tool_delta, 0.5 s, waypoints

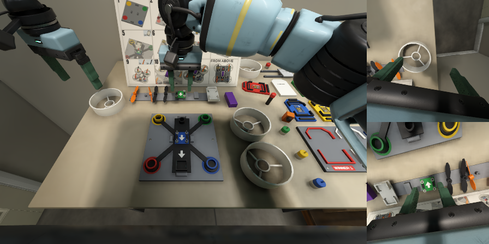R -8 274 363, -1 100 0, -100 -1 0, 45. L -290 219 322, 0 100 0, -94 0 34, 110. Base. Head 0 52. Camera 319, 0 79 62, 100 0 0

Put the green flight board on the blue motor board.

R500501523499501499500 L500500500 B500500500
